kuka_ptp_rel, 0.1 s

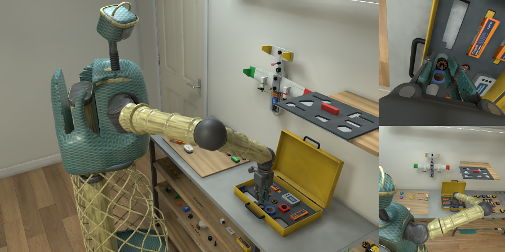R joints 113 57 36 105 -86 -55 -68, 682 -420 73, 0 -1 -100, 94 33 0, 25. Torso joints 792. Base. Camera 81 -1703 1188, 17 87 -46, 98 -20 -2

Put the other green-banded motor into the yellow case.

PTP_REL {A1 -0.43, A2 -0.23, A3 -0.08, A4 -0.23, A5 -0.11, A6 0.44, A7 0.07}
GRIP(0.0)
